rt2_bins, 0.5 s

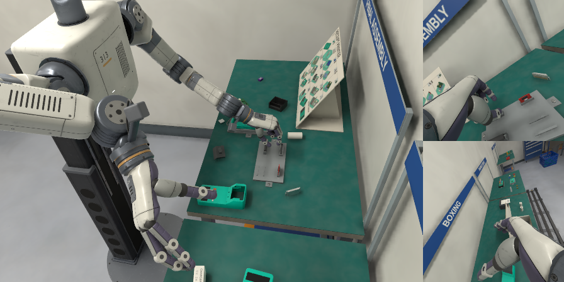R 490 -461 502, 83 4 -56, -11 -97 -23, 96, tips 15 -12 123, 21 106 124, 4 106 125, -13 107 122, -28 104 102. L 562 178 96, 33 -2 -94, -94 -4 -33, 10, tips 15 -28 125, 15 -63 125, 6 -44 74, -10 -41 66, -22 -39 60. Camera 618 -739 961, -23 70 -68, 97 22 -9

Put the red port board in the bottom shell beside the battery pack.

0 128 128 128 128 128 128 0 128 128 128 128 128 128 128 128 128 128 128 128 128 128 128 146 83 107 134 178 131 234 128 127 128 128 128 128 128 128 128 128 128 128 128 128 128
